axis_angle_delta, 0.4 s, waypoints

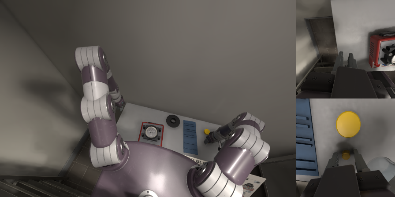R 393 -385 16, 0 0 -100, 41 -91 0, 48. L 368 340 252, 0 0 -100, -24 -97 0, 17. Base. Camera 14 20 966, 57 16 -81, 28 -96 0

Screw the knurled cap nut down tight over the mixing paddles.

right position: 0.2 0.1 0.0; gripper: 0.9
left position: 0.0 0.1 0.0
base: -0.1 0.0 0.0
